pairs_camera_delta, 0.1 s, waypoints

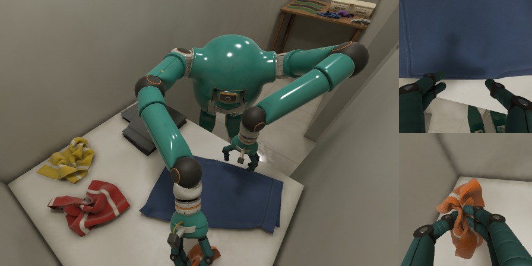R -20 325 432, 4 100 5, -95 2 32, 5, tips 0 -18 146, 12 4 147, -12 4 146. L 150 113 701, -3 65 76, -92 -31 23, 72, tips 0 45 146, 12 -44 147, -12 -44 147. Base. Camera 1490, 2 -65 -76

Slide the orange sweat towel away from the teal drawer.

R: position x=+13 y=+30 z=+22 rotation rx=+0.1 ry=-0.4 rz=+0.3 grip=-5 thumb thumb_x=+0 thumb_y=+31 thumb_z=-16 index index_x=+0 index_y=-22 index_z=-12 middle middle_x=+0 middle_y=-21 middle_z=-12 | L: position x=-1 y=+0 z=+0 rotation rx=+0.0 ry=-0.2 rz=-0.1 grip=-1 thumb thumb_x=+0 thumb_y=+0 thumb_z=+0 middle middle_x=+0 middle_y=+0 middle_z=+0 | base forward=+0 left=+0 turn_left=+0.0
